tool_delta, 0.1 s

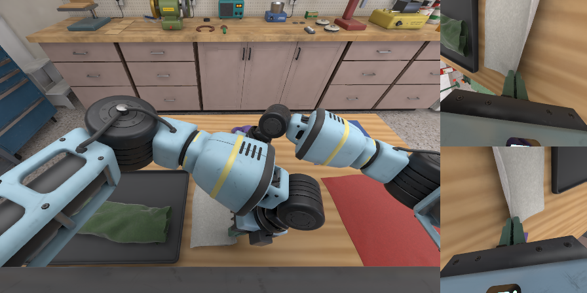R 41 462 330, -47 89 0, -89 -47 1, 3. L 36 461 121, -48 88 0, 88 48 -1, 2. Base. Head 0 49. Camera 1357, 0 75 66, 100 0 0

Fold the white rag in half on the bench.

R500486503500500500503 L500514503500500500498 B500500500
